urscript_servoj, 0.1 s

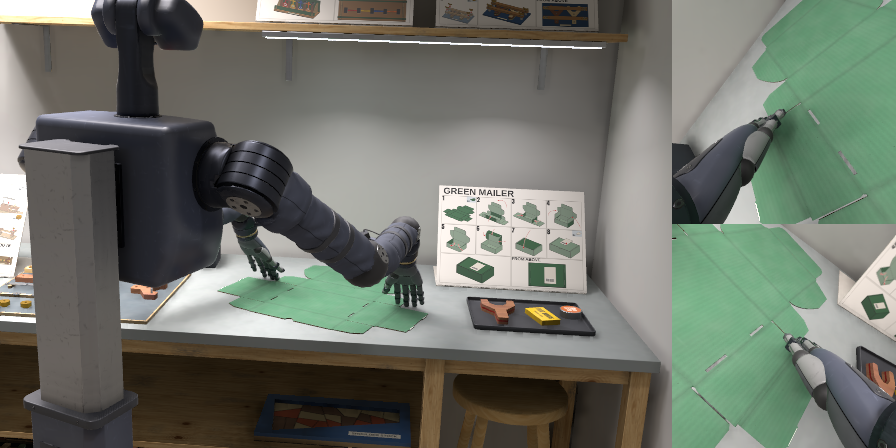R joints 49 18 -28 50 35 -73 -1, 663 -258 872, -31 0 -95, 94 15 -31, 30, tips 55 104 74, 27 143 97, 5 154 101, -18 145 97, -40 121 88. L joints 51 7 -32 47 24 -72 18, 677 152 870, -29 -3 -96, -96 1 29, 29, tips 57 -103 74, 26 -141 101, 4 -154 102, -18 -145 97, -40 -123 85. Torso joints 787. Base. Camera -951 -864 1504, 88 42 -23, 44 -90 3
servoj([0.8582, 0.3194, -0.4904, 0.8671, 0.6140, -1.2724, -0.0092]) # right
rq_move(176) # right
set_thumb([0.055, 0.104, 0.074]) # right
set_index([0.027, 0.143, 0.097]) # right
set_middle([0.005, 0.154, 0.101]) # right
set_ring([-0.018, 0.145, 0.097]) # right
set_little([-0.040, 0.121, 0.088]) # right
servoj([0.8946, 0.1281, -0.5591, 0.8162, 0.4274, -1.2578, 0.3166]) # left
rq_move(178) # left
set_thumb([0.057, -0.103, 0.074]) # left
set_index([0.026, -0.141, 0.101]) # left
set_middle([0.004, -0.154, 0.102]) # left
set_ring([-0.018, -0.145, 0.097]) # left
set_little([-0.040, -0.123, 0.085]) # left
set_torso([0.787])
set_base([0.000, 0.000, 0.0000])

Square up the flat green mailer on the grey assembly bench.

servoj([0.8655, 0.3059, -0.4932, 0.8221, 0.6116, -1.2467, -0.0229]) # right
rq_move(175) # right
set_index([0.026, 0.142, 0.098]) # right
set_ring([-0.017, 0.144, 0.098]) # right
set_little([-0.040, 0.122, 0.085]) # right
servoj([0.9096, 0.1151, -0.5592, 0.7627, 0.4340, -1.2456, 0.3011]) # left
rq_move(183) # left
set_thumb([0.056, -0.104, 0.074]) # left
set_index([0.027, -0.143, 0.098]) # left
set_middle([0.004, -0.153, 0.103]) # left
set_ring([-0.017, -0.145, 0.097]) # left
set_base([0.000, 0.000, 0.0004])
